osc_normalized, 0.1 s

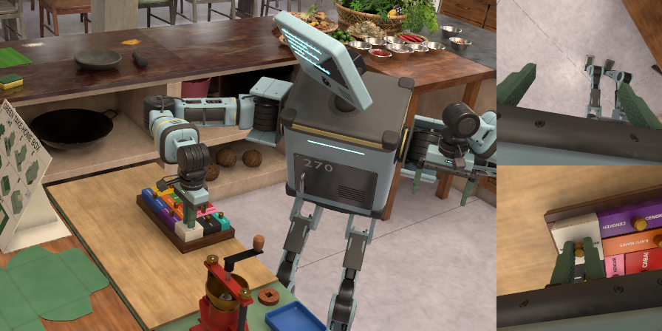R 463 -329 885, -1 -1 -100, -57 -82 1, 13. L 355 306 1104, 1 0 -100, 0 -100 0, 110. Base. Camera 1802 228 1875, -84 -25 -48, -33 94 9

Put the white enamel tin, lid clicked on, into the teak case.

[-0.001, -0.001, -0.012, 0.000, 0.000, 0.000, 0.99, 0.000, 0.000, 0.000, 0.000, 0.000, 0.000, -1.00, 0.000, 0.000, 0.000]
